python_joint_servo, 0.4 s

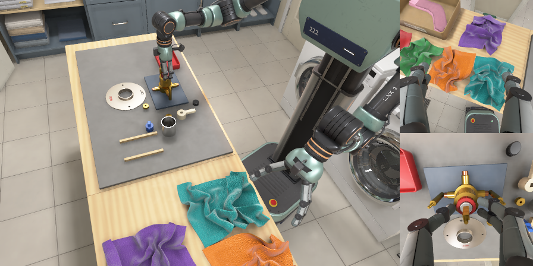R joints 11 44 90 44 -100 -73, 459 -482 118, 0 0 -100, 30 95 0, 38, tips 0 -28 145, 12 27 147, -12 28 147. L joints 24 0 113 0 -102 90, 603 238 279, 58 0 -82, 0 -100 0, 126, tips 0 75 145, 12 -74 147, -12 -74 147. Torso joints 792. Base. Camera 994 346 933, -43 -46 -78, -78 62 7
right.servo_j([0.186, 0.761, 1.564, 0.759, -1.748, -1.273])
right.gripper.move(0.038)
right.move_thumb(0.000, -0.028, 0.145)
right.move_index(0.012, 0.027, 0.147)
right.move_middle(-0.012, 0.028, 0.147)
left.servo_j([0.419, 0.005, 1.974, 0.004, -1.773, 1.573])
left.gripper.move(0.126)
left.move_thumb(0.000, 0.075, 0.145)
left.move_index(0.012, -0.074, 0.147)
left.move_middle(-0.012, -0.074, 0.147)
torso.move(0.792)
base.move(0.000, 0.000, 0.000)

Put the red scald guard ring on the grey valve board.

right.servo_j([0.184, 0.758, 1.562, 0.756, -1.745, -1.274])
right.gripper.move(0.027)
right.move_thumb(0.000, -0.025, 0.145)
right.move_index(0.012, 0.020, 0.147)
right.move_middle(-0.012, 0.020, 0.147)
left.servo_j([0.419, 0.006, 1.973, 0.004, -1.773, 1.573])
